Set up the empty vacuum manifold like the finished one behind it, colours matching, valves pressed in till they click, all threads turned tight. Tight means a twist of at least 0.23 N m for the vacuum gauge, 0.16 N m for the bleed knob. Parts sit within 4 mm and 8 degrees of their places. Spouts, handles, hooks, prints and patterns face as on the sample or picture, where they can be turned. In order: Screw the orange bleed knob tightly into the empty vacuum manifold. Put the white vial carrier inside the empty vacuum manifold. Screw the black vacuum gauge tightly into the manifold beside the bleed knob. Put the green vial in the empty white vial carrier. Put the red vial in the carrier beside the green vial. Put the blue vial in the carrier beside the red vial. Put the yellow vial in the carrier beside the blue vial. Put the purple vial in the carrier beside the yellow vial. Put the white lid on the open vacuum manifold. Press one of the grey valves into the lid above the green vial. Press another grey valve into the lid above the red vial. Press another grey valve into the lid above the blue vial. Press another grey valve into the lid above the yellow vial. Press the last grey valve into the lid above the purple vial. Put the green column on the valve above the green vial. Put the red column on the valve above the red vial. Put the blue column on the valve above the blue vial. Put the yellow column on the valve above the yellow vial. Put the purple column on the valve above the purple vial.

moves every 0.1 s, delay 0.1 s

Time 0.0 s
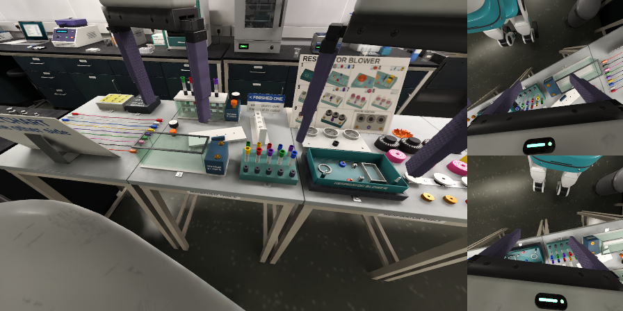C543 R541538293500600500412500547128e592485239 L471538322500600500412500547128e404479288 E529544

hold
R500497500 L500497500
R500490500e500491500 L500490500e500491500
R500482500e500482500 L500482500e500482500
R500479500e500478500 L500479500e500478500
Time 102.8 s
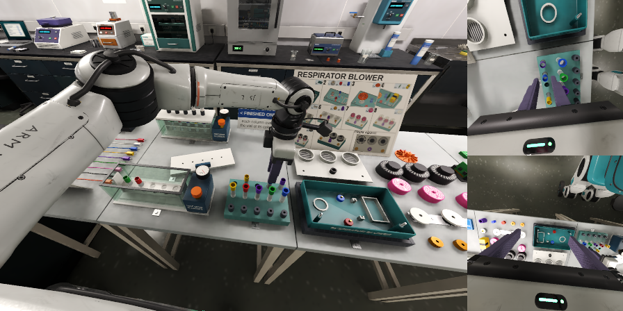C545 R603538277500600500401500515128e631505216 L530604331499600500487500401032e460524308 E509546

L500504500
L500511500
L500517500
L500518500
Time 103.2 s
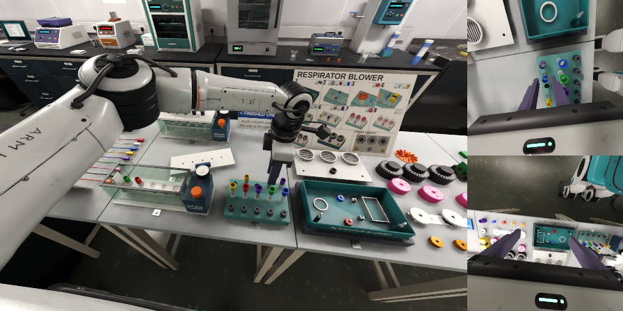C545 R603538277500600500401500515128e631505216 L530607331499600500487500401032e460525308 E509546

L500514500500500500481
L500506500
hold
hold
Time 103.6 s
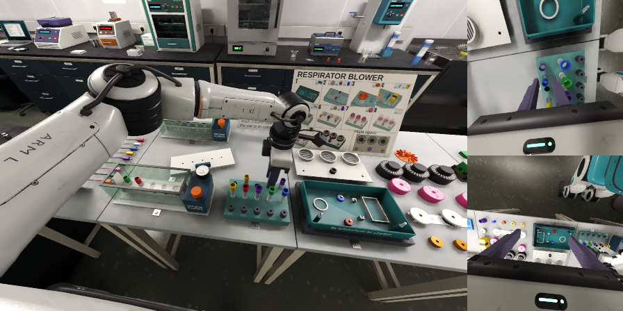C545 R603538277500600500401500515128e631505216 L530612331499600500487500401032e461528308 E509546

L500500500
hold
L500496500
L500488500
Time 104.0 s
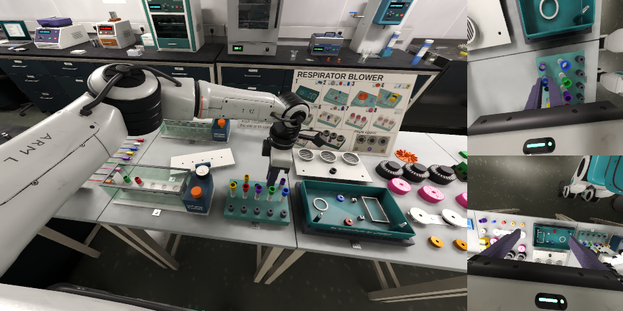C545 R603538277500600500401500515128e631505216 L530612331499600500487500401015e460528308 E509546

L499475500
L496460500
L486451500
L471451499e469469500
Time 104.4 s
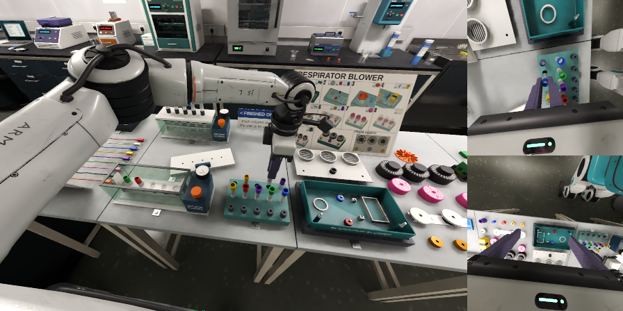C545 R603538277500600500401500515128e631505216 L528599330499600500487500401015e459522308 E509546

L458459499e457473500
L448470499e447479498
L442480498
L439487498
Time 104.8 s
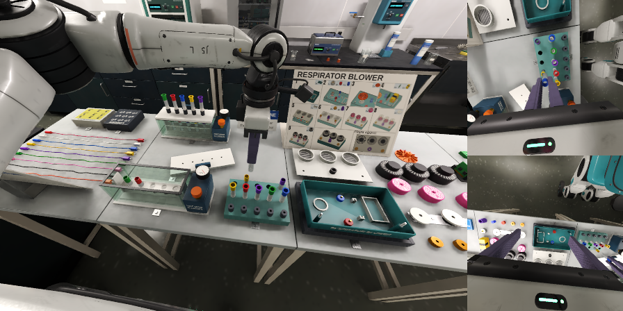C545 R603538277500600500401500515128e631505216 L509582330500600501487501401015e441511307 E509546

L437493498
L437497499
L437499499
L437502498e447505477
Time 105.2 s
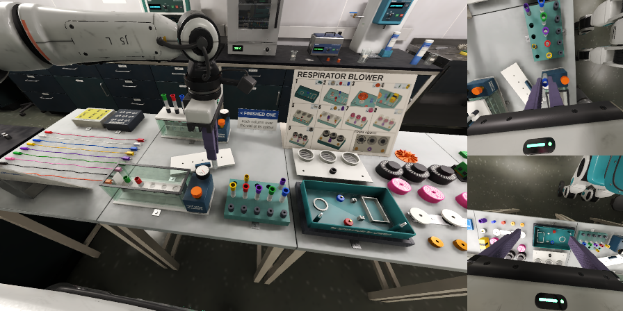C545 R603538277500600500401500515128e631505216 L482579329500600501487501401015e415509302 E509546

L437504498e449506473
L437506498
L438511498
L440515499
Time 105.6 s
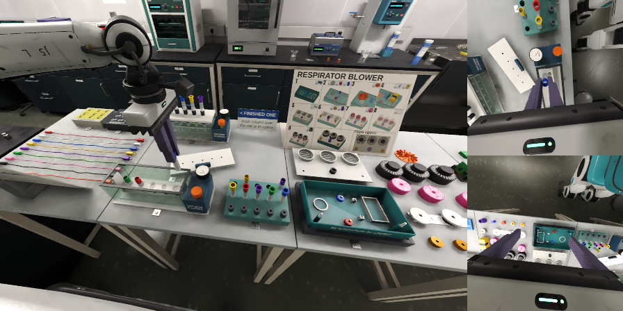C545 R603538277500600500401500515128e631505216 L454581328500600500487500401015e392513291 E509546

L447523499
L457533499
L472534499
L488526500
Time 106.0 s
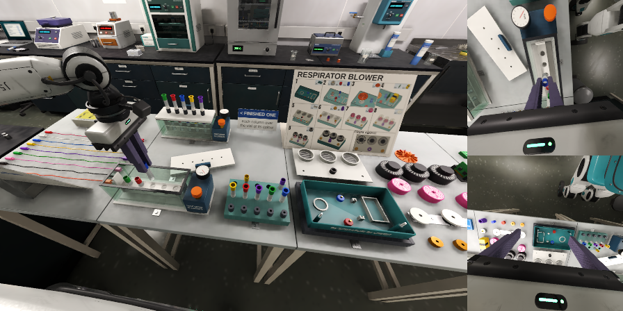C545 R603538277500600500401500515128e631505216 L433593327500600500487500401015e378522278 E509546

L498515500
L500506500
hold
hold
